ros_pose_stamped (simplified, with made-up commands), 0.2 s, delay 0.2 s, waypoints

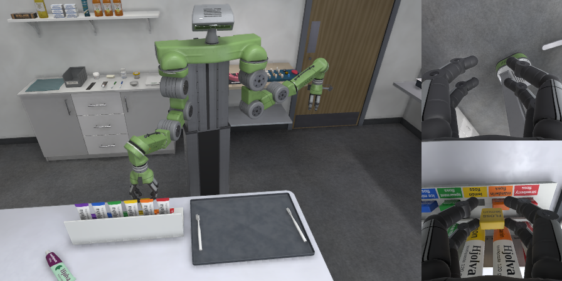R 427 -406 124, 1 0 -100, 19 98 0, 35, tips 19 -26 147, 18 25 147, -18 26 147, -18 -26 147. L -15 648 187, 0 0 -100, 86 -51 0, 40, tips 18 28 147, 18 -28 147, -18 -28 146, -18 28 147. Base. Camera 1390 -365 1005, -81 21 -55, 26 97 -1
right_pose: {position: {x: 0.4271, y: -0.4059, z: 0.1240}, orientation: {x: 0.097, y: 0.995, z: -0.001, w: 0.004}}
right_gripper: {position: 0.0352}
right_thumb: {thumb_x: 0.0188, thumb_y: -0.0259, thumb_z: 0.1466}
right_index: {index_x: 0.0184, index_y: 0.0252, index_z: 0.1467}
right_middle: {middle_x: -0.0184, middle_y: 0.0263, middle_z: 0.1465}
right_ring: {ring_x: -0.0184, ring_y: -0.0264, ring_z: 0.1467}
left_pose: {position: {x: -0.0155, y: 0.6481, z: 0.1869}, orientation: {x: 0.868, y: 0.497, z: 0.001, w: 0.002}}
left_gripper: {position: 0.0397}
left_thumb: {thumb_x: 0.0182, thumb_y: 0.0279, thumb_z: 0.1465}
left_index: {index_x: 0.0184, index_y: -0.0278, index_z: 0.1467}
left_middle: {middle_x: -0.0184, middle_y: -0.0280, middle_z: 0.1464}
left_ring: {ring_x: -0.0184, ring_y: 0.0280, ring_z: 0.1465}
base: {forward: 0.0000, left: 0.0000, turn_left: 0.000}

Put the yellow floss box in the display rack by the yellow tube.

right_pose: {position: {x: 0.4259, y: -0.4476, z: 0.0814}, orientation: {x: 0.095, y: 0.996, z: -0.001, w: 0.002}}
right_gripper: {position: 0.0356}
right_thumb: {thumb_x: 0.0187, thumb_y: -0.0261, thumb_z: 0.1467}
right_index: {index_x: 0.0184, index_y: 0.0254, index_z: 0.1467}
right_middle: {middle_x: -0.0184, middle_y: 0.0213, middle_z: 0.1461}
right_ring: {ring_x: -0.0184, ring_y: -0.0210, ring_z: 0.1457}
left_pose: {position: {x: -0.0150, y: 0.6472, z: 0.1874}, orientation: {x: 0.871, y: 0.492, z: 0.000, w: 0.001}}
left_gripper: {position: 0.0400}
left_thumb: {thumb_x: 0.0179, thumb_y: 0.0282, thumb_z: 0.1464}
left_index: {index_x: 0.0184, index_y: -0.0277, index_z: 0.1466}
left_middle: {middle_x: -0.0184, middle_y: -0.0278, middle_z: 0.1463}
left_ring: {ring_x: -0.0184, ring_y: 0.0279, ring_z: 0.1465}
base: {forward: -0.0001, left: -0.0002, turn_left: 0.000}
